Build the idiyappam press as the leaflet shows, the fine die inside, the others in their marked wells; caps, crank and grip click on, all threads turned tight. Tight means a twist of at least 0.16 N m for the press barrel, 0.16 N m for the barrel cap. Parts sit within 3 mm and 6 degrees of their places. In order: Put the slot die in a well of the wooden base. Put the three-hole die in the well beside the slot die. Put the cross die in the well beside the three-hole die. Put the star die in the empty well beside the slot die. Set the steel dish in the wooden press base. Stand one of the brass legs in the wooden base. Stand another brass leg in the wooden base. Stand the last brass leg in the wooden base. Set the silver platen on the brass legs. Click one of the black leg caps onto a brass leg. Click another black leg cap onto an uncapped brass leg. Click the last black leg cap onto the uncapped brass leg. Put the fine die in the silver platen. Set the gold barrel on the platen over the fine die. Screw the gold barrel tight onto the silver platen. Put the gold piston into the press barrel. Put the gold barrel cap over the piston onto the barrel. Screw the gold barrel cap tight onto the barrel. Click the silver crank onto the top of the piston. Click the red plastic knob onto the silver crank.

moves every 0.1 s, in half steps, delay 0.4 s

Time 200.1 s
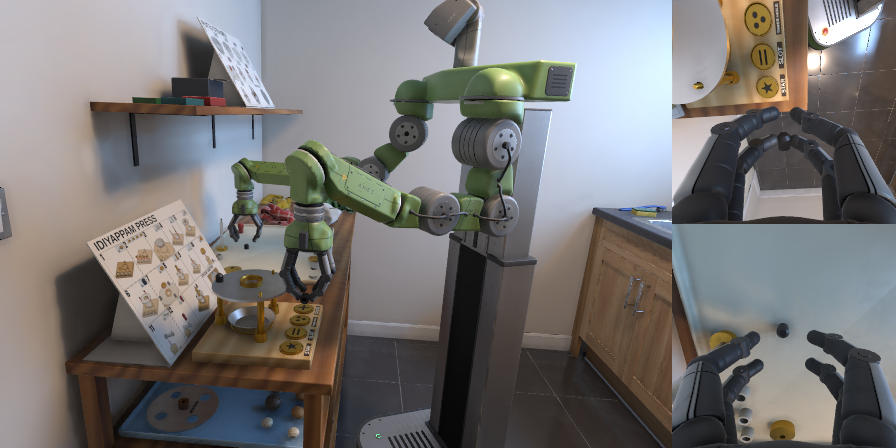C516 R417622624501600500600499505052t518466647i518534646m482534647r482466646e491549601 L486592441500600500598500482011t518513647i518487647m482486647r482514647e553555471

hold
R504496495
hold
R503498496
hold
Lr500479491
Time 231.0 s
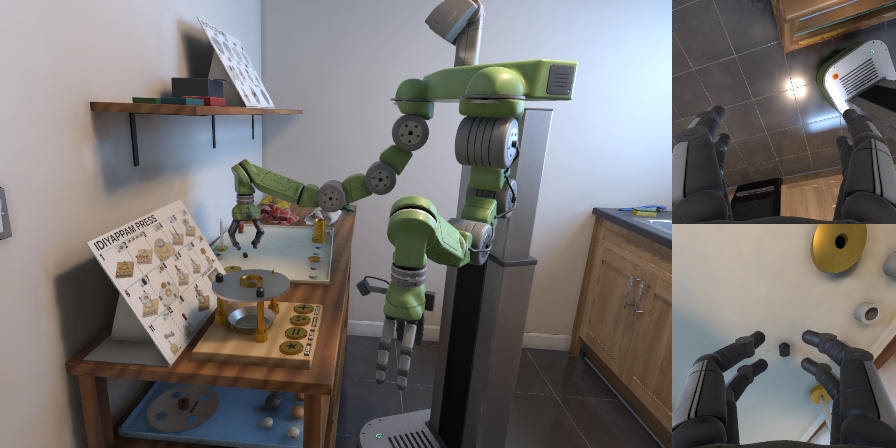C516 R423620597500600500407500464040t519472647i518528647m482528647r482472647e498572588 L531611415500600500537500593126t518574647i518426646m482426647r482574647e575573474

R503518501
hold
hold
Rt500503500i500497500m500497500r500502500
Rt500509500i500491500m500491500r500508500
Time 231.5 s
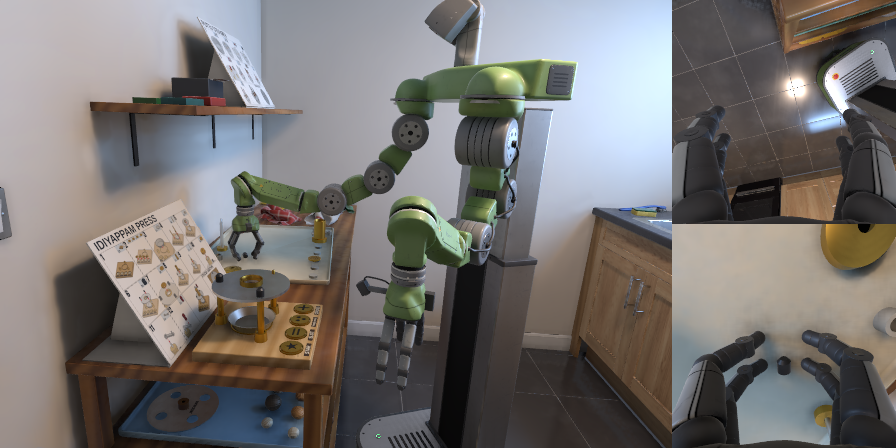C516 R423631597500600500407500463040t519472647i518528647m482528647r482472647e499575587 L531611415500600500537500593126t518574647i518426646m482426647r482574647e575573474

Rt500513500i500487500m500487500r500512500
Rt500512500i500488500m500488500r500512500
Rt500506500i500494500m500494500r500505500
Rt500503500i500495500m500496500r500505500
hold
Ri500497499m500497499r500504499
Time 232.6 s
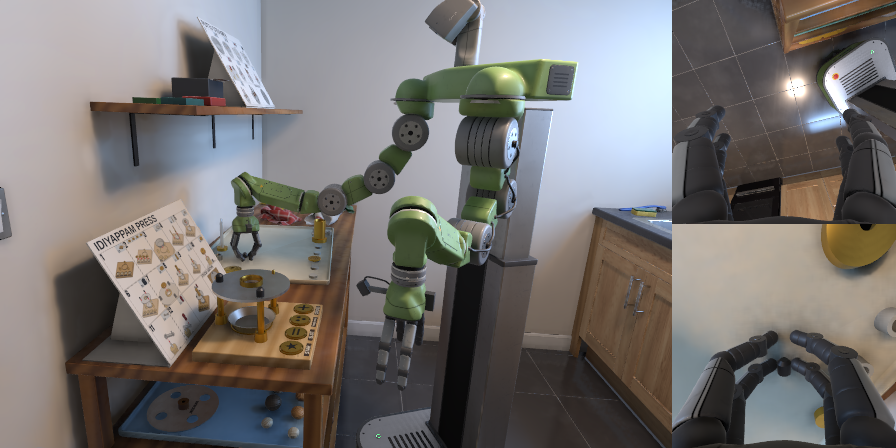C516 R423631597500600500407500463011t519486647i518514647m482515647r482484647e499575587 L531611415500600500537500593126t518574647i518426646m482426647r482574647e575573474

R503500501m500495498
Rr500506498
R501502502m500494498
hold
Rm500494498r500506498
Rt500500499
R503492501m500493498r500507498
R503472501
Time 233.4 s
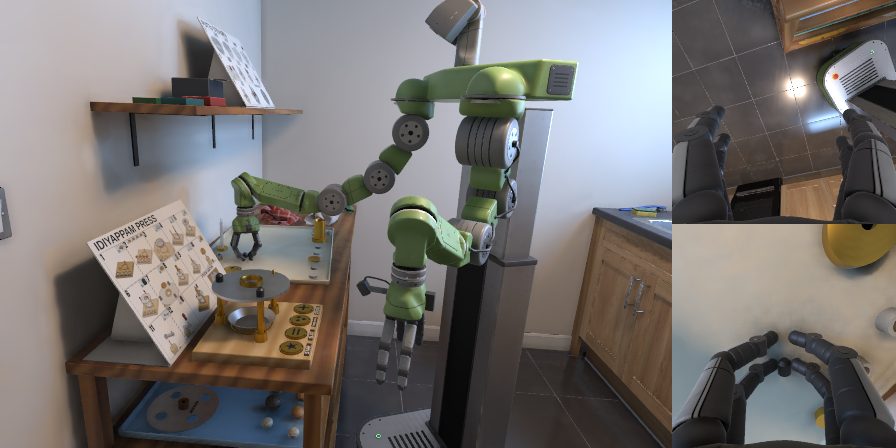C516 R423631597500600500407500463010t519486647i518513646m482515647r482485647e499575587 L531611415500600500537500593126t518574647i518426646m482426647r482574647e575573474

R503456501
R502450499m500492497
R502460499r500508497
R502478499
Rm500492497
Rm500491497
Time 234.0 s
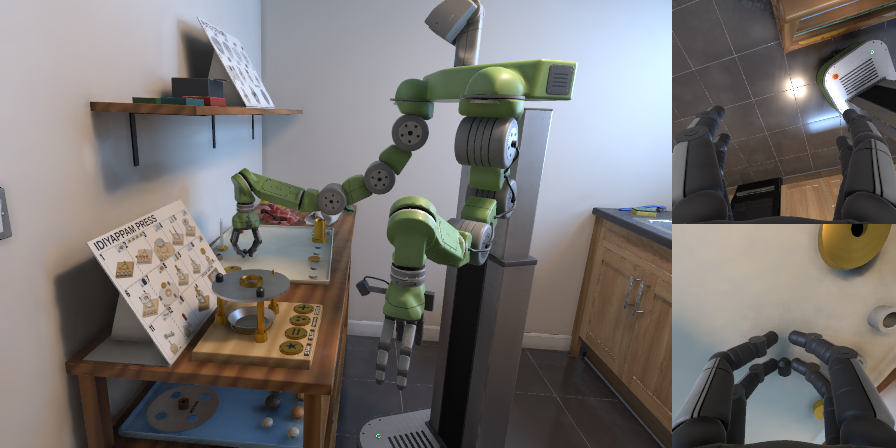C516 R423626598500600500407500463010t519487646i518513646m482515647r482485647e499574588 L531611415500600500537500593126t518574647i518426646m482426647r482574647e575573474

Rr500509496
hold
R503498501
Rm500490497r500509497
R503498501498498501500
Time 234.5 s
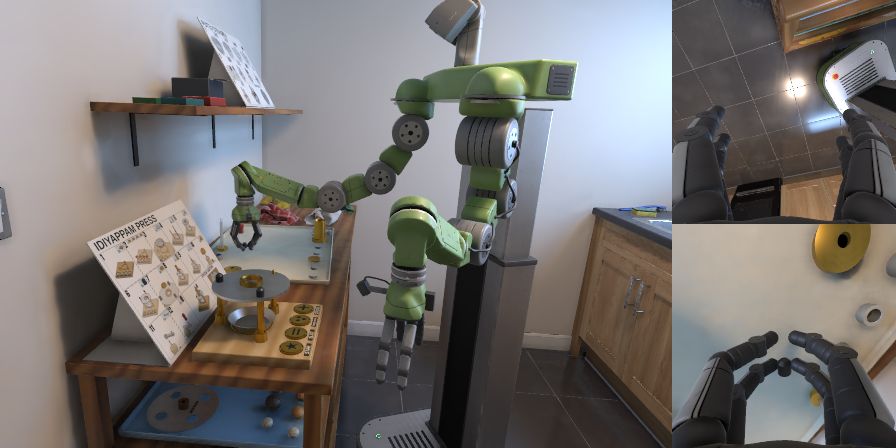C516 R423621597500600500407500463010t519487646i518513646m482515647r482485647e498572588 L531611415500600500537500593126t518574647i518426646m482426647r482574647e575573474

R507494492498488501500r500510497
R513488477500474500500
R519484467500466500500
R519484464500462500500m500490496
R519486464500460500500m500489496r500511496
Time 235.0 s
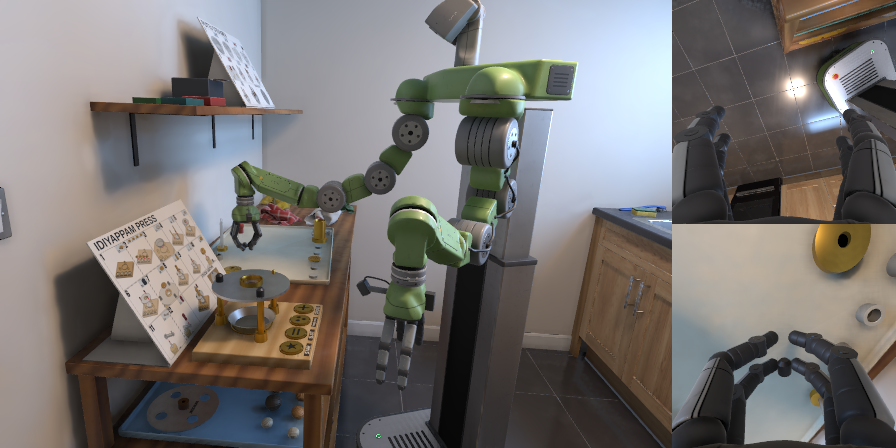C516 R423621597500600500407500463010t519487646i518513646m482515647r482485647e498572588 L531611415500600500537500593126t518574647i518426646m482426647r482574647e575573474

R518486463500460500500
R520488462500462500500
R519488464500462500500
R519486464500460500500r500512496
R519486464500460500500
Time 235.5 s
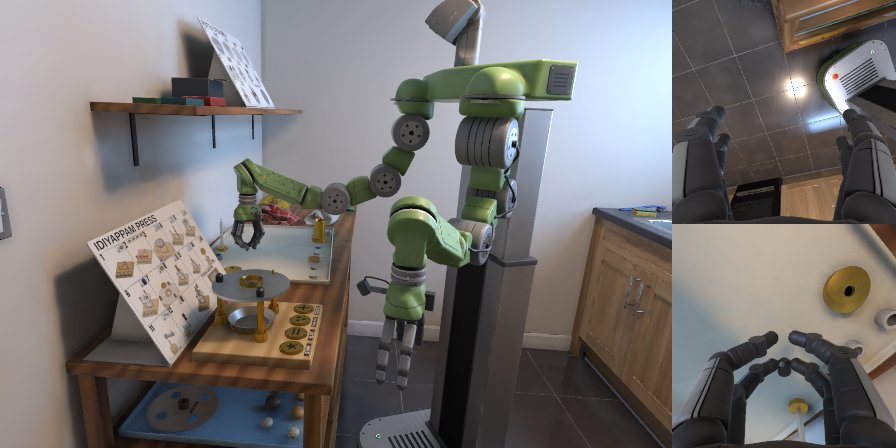C516 R426618590499600500422499437010t519487646i518513646m482515647r482485647e502573584 L531611415500600500537500593126t518574647i518426646m482426647r482574647e575573474

R519488464500462500500m500488496
R521488464499462498500m500488495
R519488464500460500500r500512495
R519486464500460500500
R519488464500462500500m500488495r500513495
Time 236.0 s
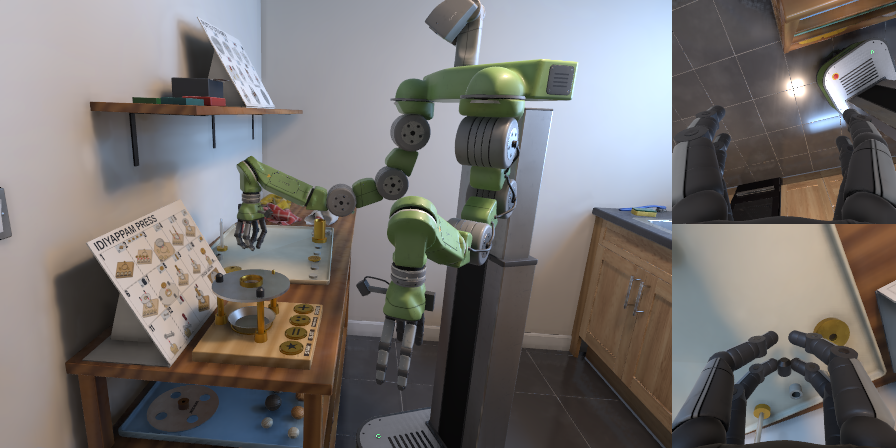C516 R431615580499600500449499414010t519487646i518513646m482515647r482485647e506573580 L531611415500600500537500593126t518574647i518426646m482426647r482574647e575573474

R519488464500462500500
R519488464500462500500
R519488464499460498500m500487495
R519488464499460498500
R519488464500462500500
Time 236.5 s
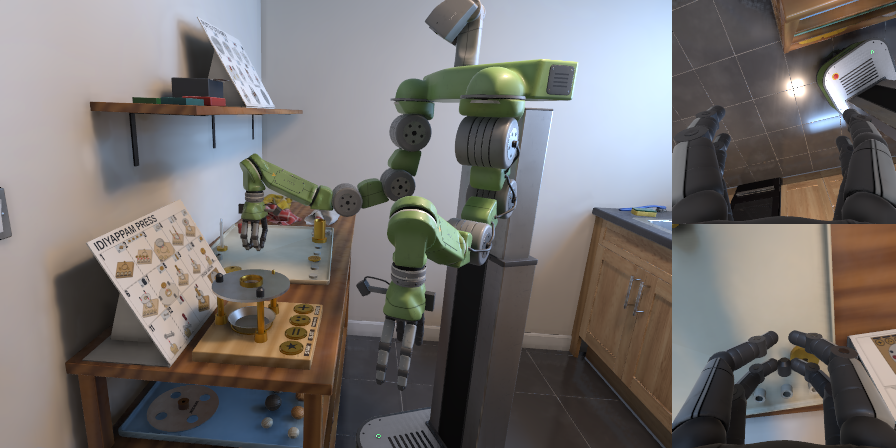C516 R435612572499600500479499402010t519487646i518513646m482514647r482485647e510572576 L531611415500600500537500593126t518574647i518426646m482426647r482574647e575573474

R521488464500462500500r500514494
R521488464500462500500
R519488464500462500500
R518488465500460500500
R519488464500460500500m500486494
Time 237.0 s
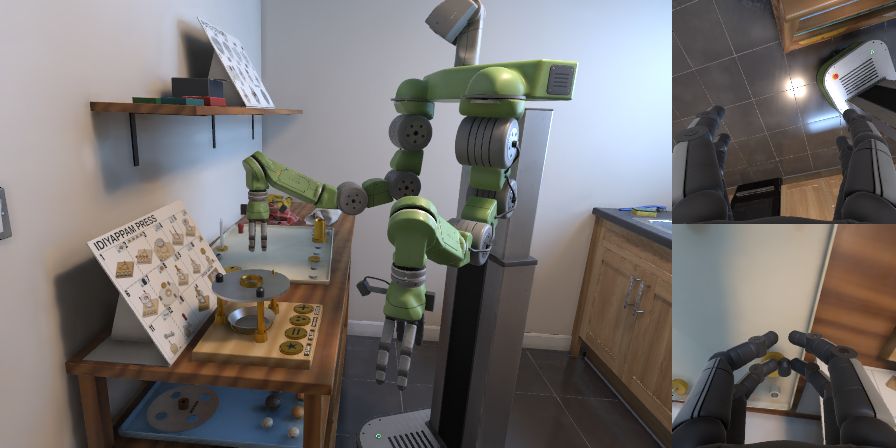C516 R440609561500600499518500402010t519487646i518513646m482514647r482485647e513570573 L531611415500600500537500593126t518574647i518426646m482426647r482574647e575573474

R519488464500462500500r500514494
R519488464499462498500
R519488464499460498500
R519488464498460501500
R519488464498462501500r500515494
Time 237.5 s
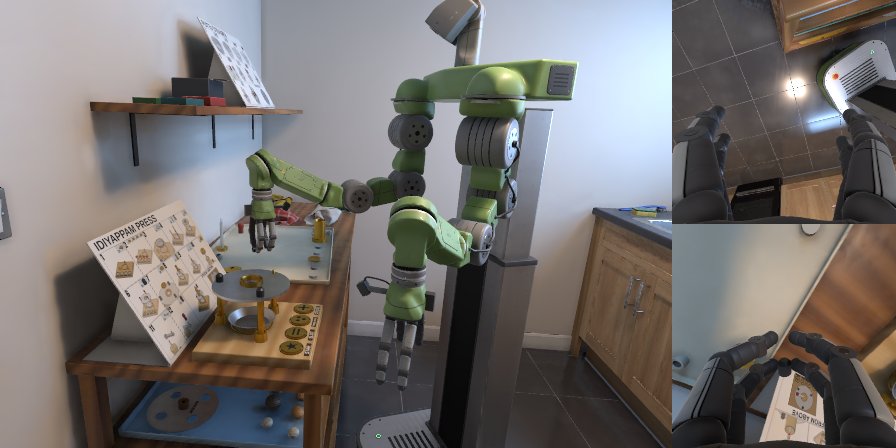C516 R445606551499600500551500414010t519487646i518513646m482514647r482486647e517567570 L531611415500600500537500593126t518574647i518426646m482426647r482574647e575573473

R519488464500462500500m500485495
R519490464500462500500
R519488464500460500500
R520488466500460500500m500485494
R519488464500462500500
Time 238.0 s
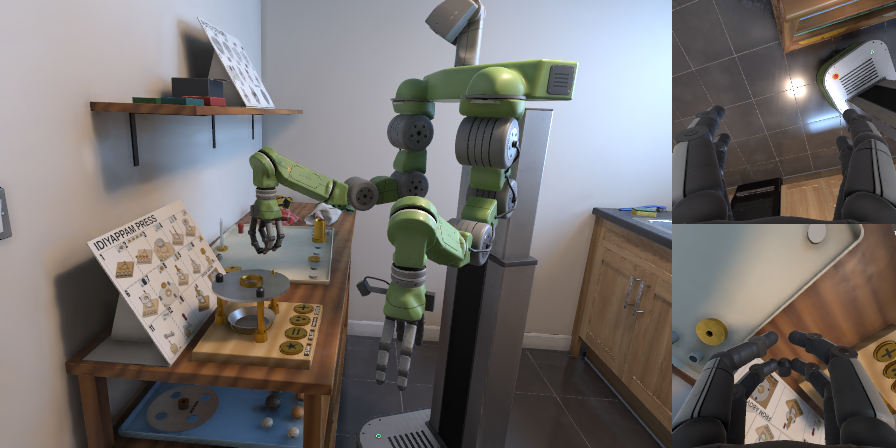C516 R450603542500600499578500437010t519487646i518513646m482514647r482486647e519565567 L531611415500600500537500593126t518574647i518426646m482426647r482574647e575573473

R518488465500462500500
R518488465498462501500m500484493e508476489 Le499502498
R519490464498460501500r500516493
R519488464500460500500
R520490466500462500500
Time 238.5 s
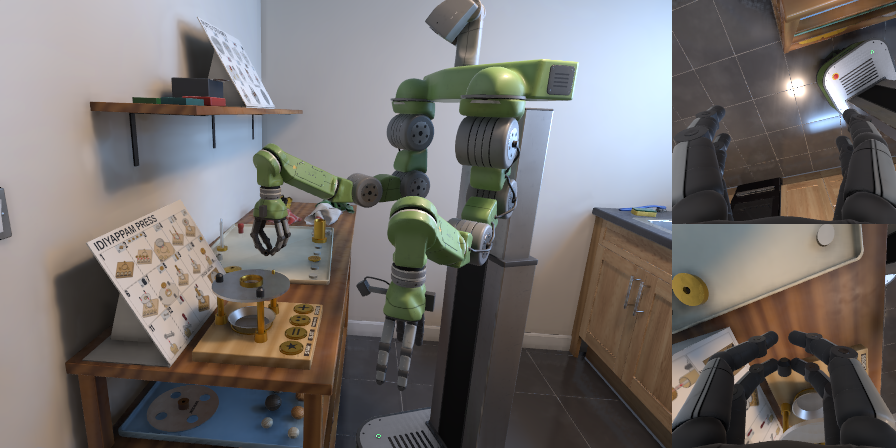C516 R455601532500600500595500469010t519487646i518513646m482514647r482486647e521561563 L531611415500600500537500593126t518574647i518426646m482426647r482574647e575573473

R520488466500462500500
R519488464498462501500
R519488464498460501500m500484493
R518488465500460500500
R519488464500462500500
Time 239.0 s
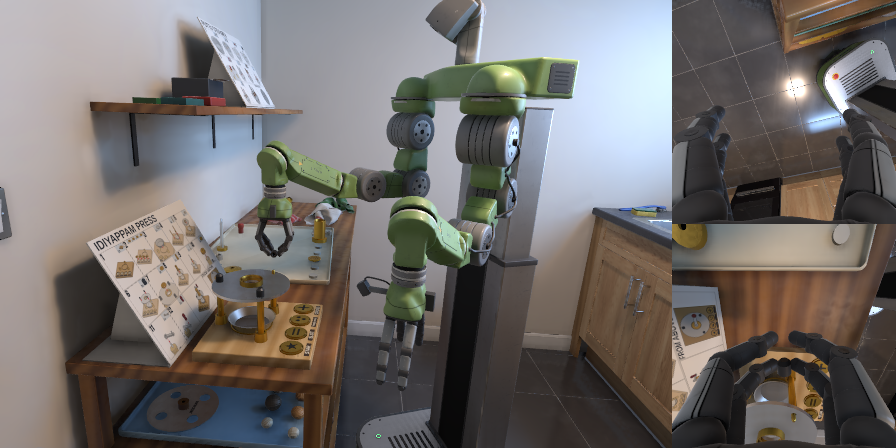C516 R459598523500600500600500501010t519487646i518513646m482514647r482486647e523556560 L531611415500600500537500593126t518574647i518426646m482426647r482574647e575573473

R520488466500462500500r500517493
R520490466500462500500e500500484
R520490466500460500500e499498482
R519490464497460499500e500492484
R518486465497462499500
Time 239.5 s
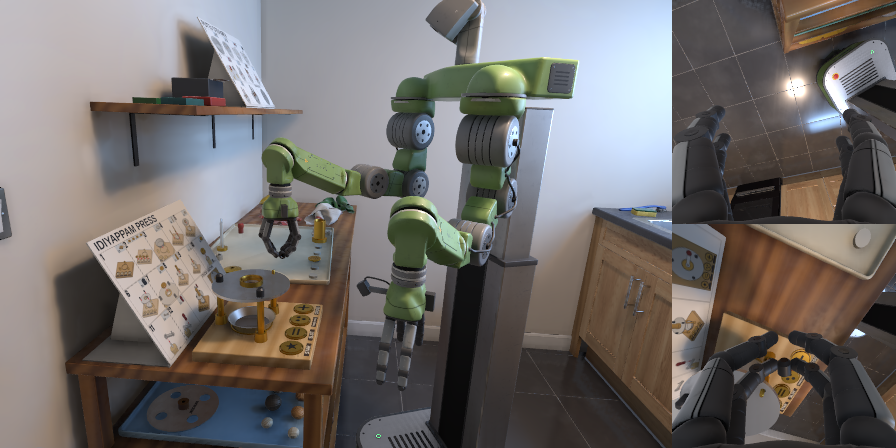C516 R464595512500600500592500539010t519487646i518513646m482514647r482486647e524553556 L531611415500600500537500593126t518574647i518426646m482426647r482574647e575573473

R519490467500462500500m500483492
R520488466500462500500
R520488466498460501500
R519488464498460501500r500518492
R519490464500462500500
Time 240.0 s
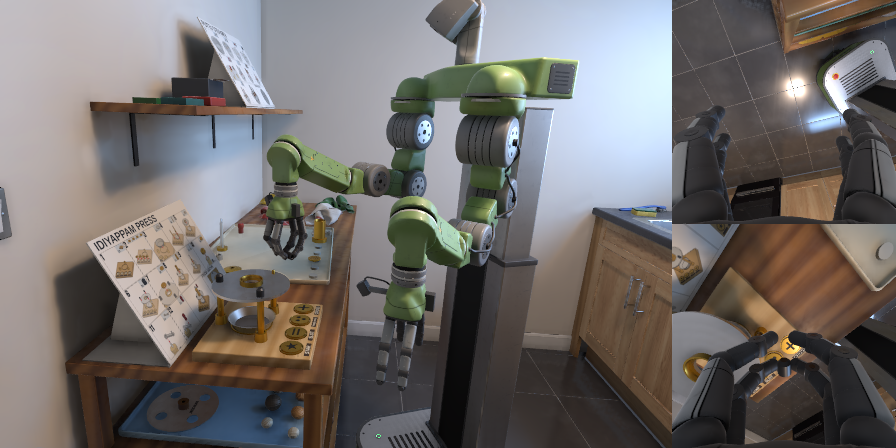C516 R468593503500600500573500569010t519487646i518513646m482514647r482486647e525551552 L531611415500600500537500593126t518574647i518426646m482426647r482574647e575573473

R519490464500462500500e499496478
R519492467498462501500
R518492470498464501500
R514492479500476500500
R508498493500490500500
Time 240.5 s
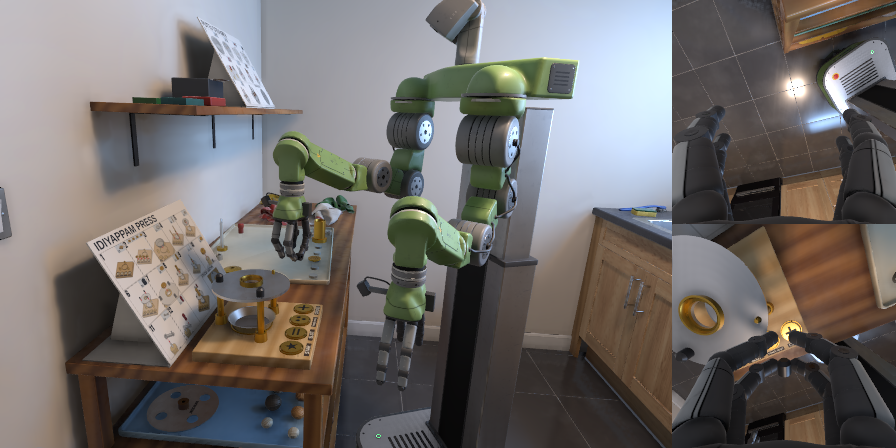C516 R473591494500600500547500588010t519487646i518513646m482514646r482486647e525547547 L531611415500600500537500593126t518574647i518426646m482426647r482574647e575573473

Rm500482492
Rr500519492
hold
hold
hold
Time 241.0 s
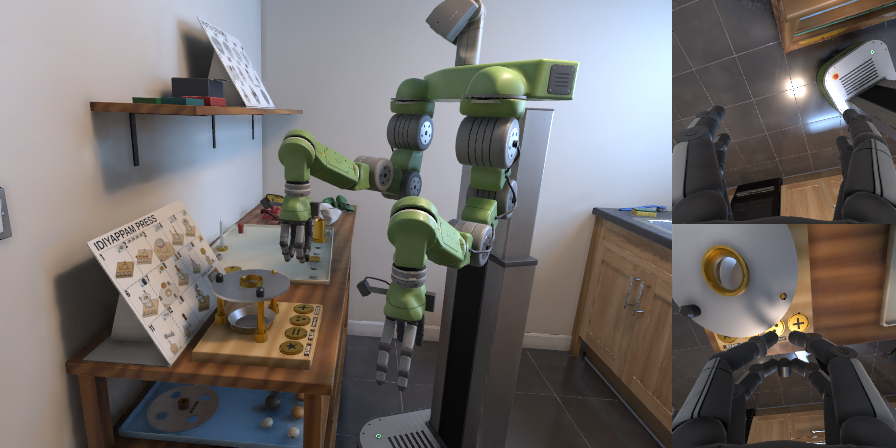C516 R477589486500600500520500598010t519487646i518513646m482514646r482486647e526546543 L531611415500600500537500593126t518574647i518426646m482426647r482574647e575573473

R500498504
hold
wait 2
R499498503503500514500
R496498502505500531500r500520492
R496498502508500539500m500481493
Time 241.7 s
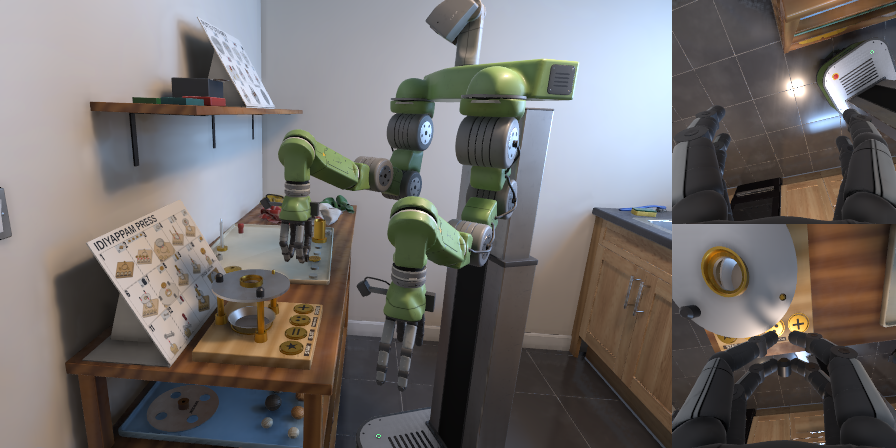C516 R476589486500600500521500598010t519487646i518513646m482514646r482486647e526546543 L531611415500600500537500593126t518574647i518426646m482426647r482574647e575573473

R496500505508500539500e533540503 Le499498498
R496500505509500538500r500520491
R494502506509500538500
R492500502508500539500
R493502504508500539500m500480491
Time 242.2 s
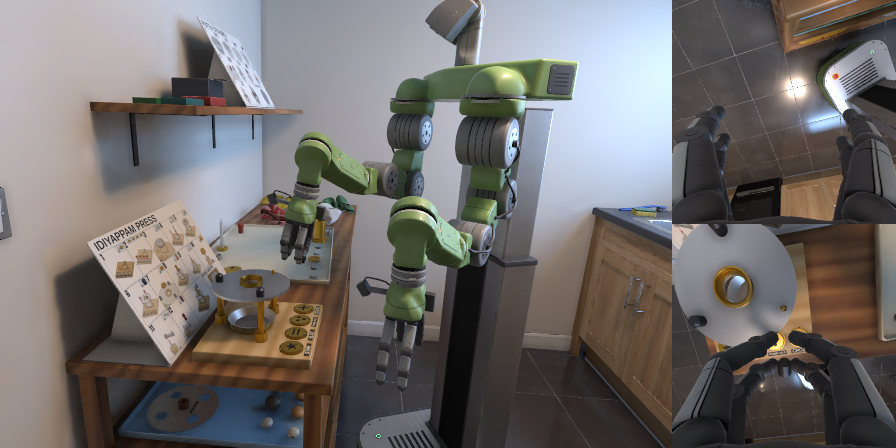C516 R475589487479598504520501598010t519487646i518513646m482514647r482486647e530549544 L531611415500600500537500593126t518574647i518426646m482426647r482574647e575573473

R495502503509500538500
R496502505509500538500
R493502504508500539500
R493504504508500539500
R493504504508500539500
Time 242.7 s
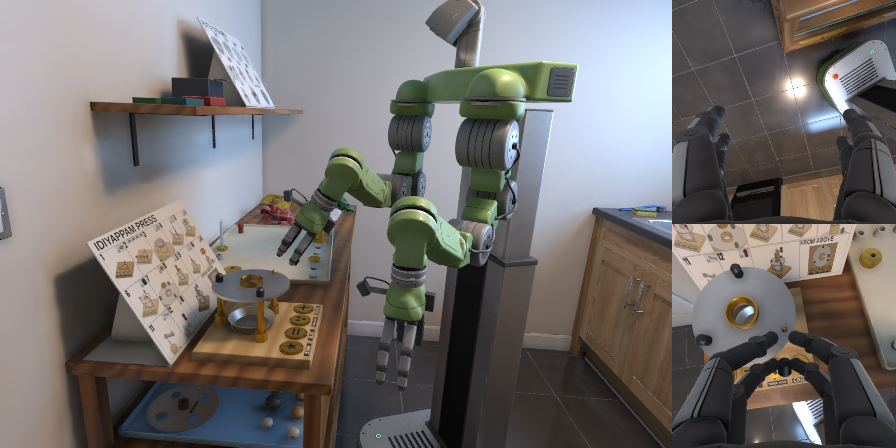C516 R472589487447584511520500598010t519487646i518513646m482514647r482486647e539558546 L531611415500600500537500593126t518574647i518426646m482426647r482574647e575573473

R493504504508500539500
R493502504507500537500m500480490
R493502504509500538500
R493504504509500538500r500520490
R493504504508500539500
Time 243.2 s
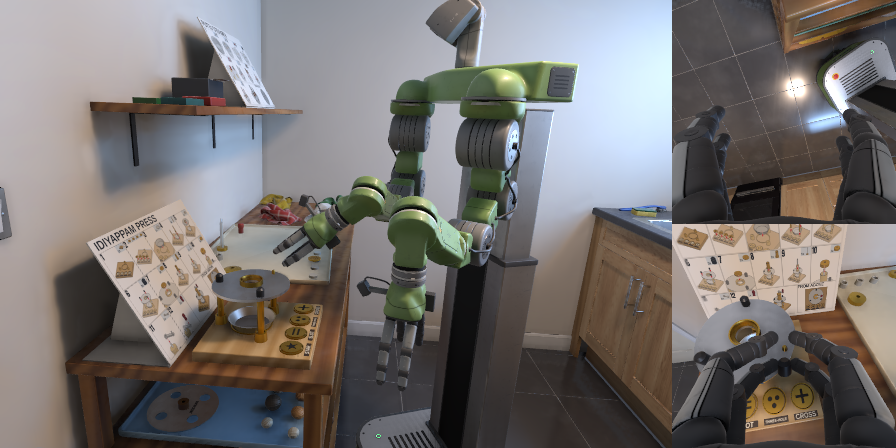C516 R469589488422560516520500598010t519487646i518513646m482514647r482486647e545566548 L531611415500600500537500593126t518574647i518426646m482426647r482574647e575573473

R491504505508500539500
R491504505508500539500m500479491
R491504505507500537500
R491502505507500535500
R495502503505500522500
